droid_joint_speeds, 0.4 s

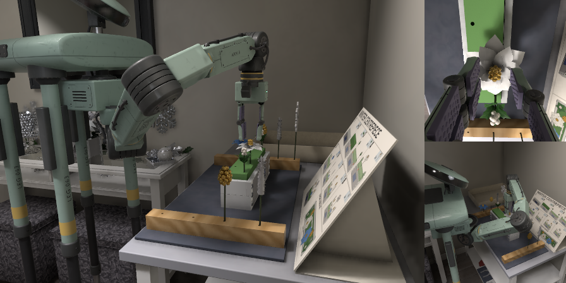R joints 41 115 -64 114 125 -101 -18, 561 155 195, -2 0 -100, 99 17 -2, 34. Torso joints 605. Base. Camera 899 -707 383, -46 86 -22, 88 47 -3

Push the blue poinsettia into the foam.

[-0.61, -0.01, -0.03, -0.01, -0.05, 0.01, 0.57, 0.71, 0.000, 0.000, 0.000, 0.000]
